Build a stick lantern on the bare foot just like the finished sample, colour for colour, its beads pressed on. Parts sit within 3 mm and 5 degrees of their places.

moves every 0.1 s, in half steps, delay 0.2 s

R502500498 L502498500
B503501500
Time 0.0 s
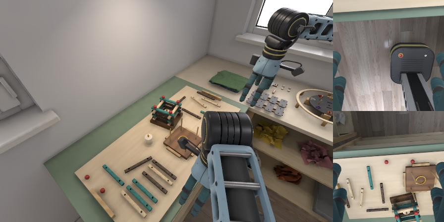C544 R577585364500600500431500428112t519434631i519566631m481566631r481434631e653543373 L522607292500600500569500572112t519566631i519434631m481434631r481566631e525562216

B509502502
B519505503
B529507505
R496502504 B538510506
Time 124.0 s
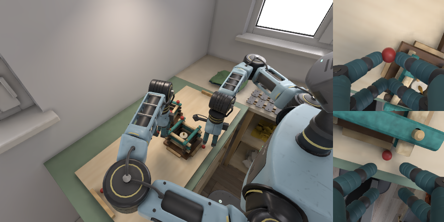C544 R547649359500600500536500593026t519479631i519521631m481520631r481480631e596590417 L496632359499600500530500595012t519514630i519486631m481493628r481505628e479585284

R500502498
hold
L504498500
hold
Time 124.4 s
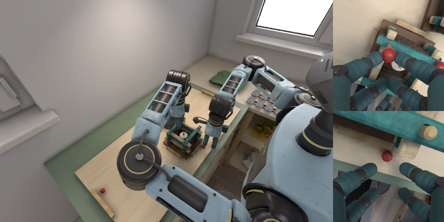C544 R547651359500600500536500593026t519479631i519521631m481520631r481480631e596591417 L508629365500600500529500596012t519514630i519486631m481493628r481505628e483583293

hold
hold
hold
R500500498 L498500496
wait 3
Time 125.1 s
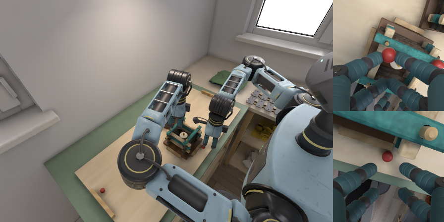C544 R547651359500600500536500593026t519479631i519521631m481520631r481480631e596591417 L508629365500600500530500596012t519514630i519486631m481493628r481505628e483583293

R500498498
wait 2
R500508498 L498508498
R500516498 L496516498
R498528498 L494524498
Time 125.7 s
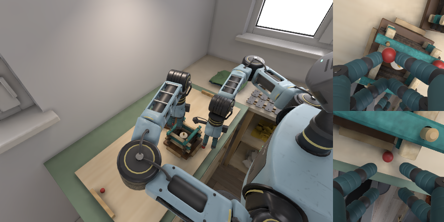C544 R547651358500600500536500593026t519479631i519521631m481520631r481480631e595591417 L508629365500600500529500596012t519514630i519486631m481493628r481505628e483583293

R498536498 L496524498
R498538498 L498524498
R500536498 L500522500
R502530498 L500518500
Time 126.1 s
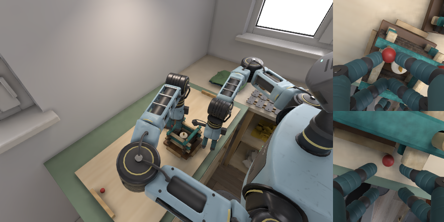C544 R546656358500600500536500593026t519479631i519521631m481520631r481480631e595593417 L507632365500600500529500596012t519514630i519486631m481493628r481505628e483584292

R502524498 L500516498
R500516498
hold
hold
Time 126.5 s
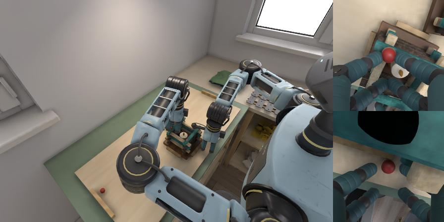C544 R546661358500600500536500593026t519479631i519521631m481520631r481480631e594595417 L507635365500600500530500596011t519514630i519486631m481493628r481505628e482586292

R502500498
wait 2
Rt500504500i500495500m500495500r500504500 Lt500496499i500508497m500503499r500497499
Lt501500500i500501500m500501500r500501500
Rt500504500i500495500m500495500r500504500 Lt500502500i500498500m500498500r500502500
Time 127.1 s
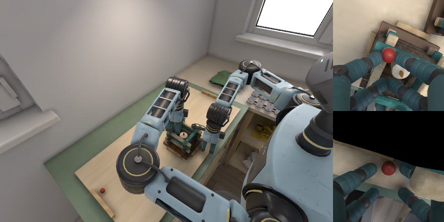C544 R546661358500600500536500593026t519479631i519521631m481520631r481480631e594596416 L507636365500600500530500596011t519514630i519486631m481493628r481505628e482586292

Rt500504500i500495500m500495500r500504500 Lt500504500i500496500m500496500r500504500
Rt500504500i500495500m500496500r500504500 Lt499506500i500494500m500492501r500509501
Ri500499500m500499500r500502500 Lt500505500i500494500m500491502r500510502
Rt500503499i500494498m500495498r500504499 Lt500502500i500496500m500492502r500509502
